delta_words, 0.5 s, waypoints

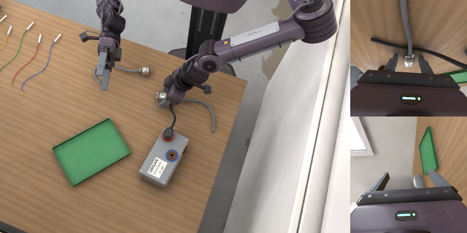R -181 914 575, -10 16 -98, -5 98 16, 110. L 19 1036 590, -43 90 8, -21 -1 -98, 56. Camera 1053, 5 90 44, 100 -5 0

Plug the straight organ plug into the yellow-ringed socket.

R right 0 L down 1 close 37
